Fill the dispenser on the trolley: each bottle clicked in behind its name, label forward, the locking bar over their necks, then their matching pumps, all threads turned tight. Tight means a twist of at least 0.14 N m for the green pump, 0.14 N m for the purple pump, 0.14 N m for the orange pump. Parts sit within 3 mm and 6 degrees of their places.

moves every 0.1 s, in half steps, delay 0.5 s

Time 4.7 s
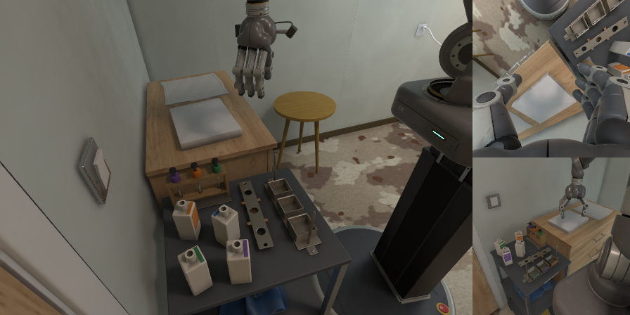C538 R510572431500600499451500413102t500431676i530557678m500557678r470557678e596456419

R432542412498542502500t500501500i500499500m500499500r500499500
R432542410498542502500t500506500i500496500m500496500r500496500
R432542410500542504500t500503500i500499500m500499500r500499500
R432542412500542504500t500505500
R432542412500542504500t500502500
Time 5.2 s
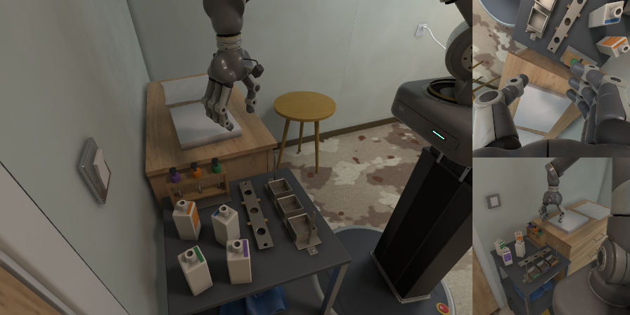C538 R492584406500600500421500439076t500445676i530544678m500544678r470544678e577465417

R432542414500542504500t500509498i500496499m500496499r500496499
R438538417500538504500t500503500i500501500m500501500r500501500
R444534427500534504500
R459524449498524502500
R473514471498514502500
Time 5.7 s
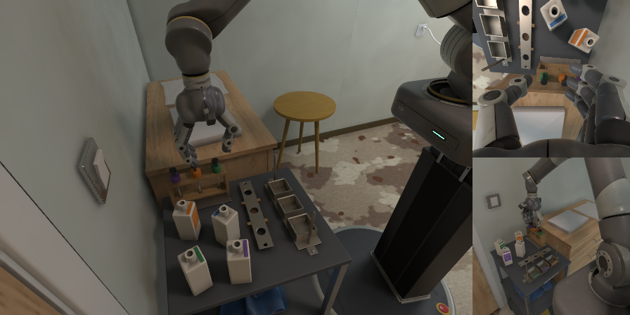C538 R473596381499600500403499475067t500452676i530541678m500541678r470541678e557478405

R488504490500508502500
R496500498
hold
hold
hold
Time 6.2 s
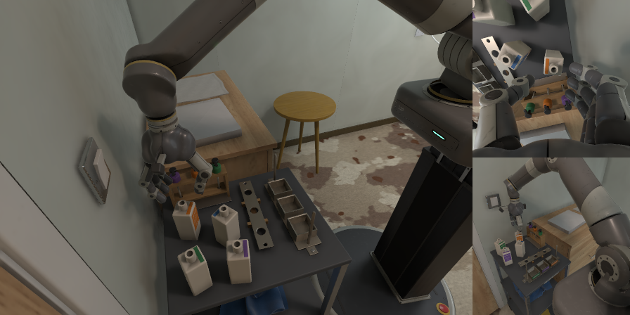C538 R458606360498600500400498507063t500456676i530542678m500542678r470542678e544494389

hold
hold
R502516504500500502500
R504536506
R504558506
R502568504t500504500i500496500m500496500r500496500
